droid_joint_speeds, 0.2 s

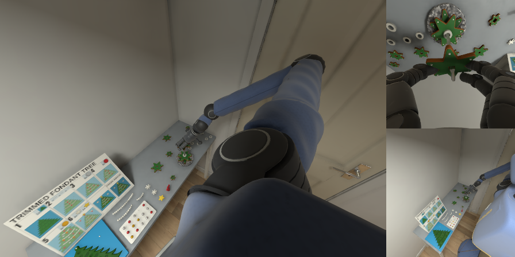R joints 52 99 -87 131 -27 -24 19, 505 -535 187, 50 9 -86, 3 99 12, 51, tips 0 -38 166, 15 40 166, -15 31 163. Torso joints 896. Base. Head -55 43. Camera 100 -79 898, 42 -60 -68, -82 -57 0

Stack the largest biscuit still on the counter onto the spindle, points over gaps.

[-0.20, -0.20, -0.20, -0.21, 0.43, -0.09, -0.25, 0.76, 0.000, 0.000, 0.000, 0.000, 0.000, 0.000, 0.000, 0.000, 0.000, 0.000, 0.000, 0.000, 0.00, 0.00, 0.00]
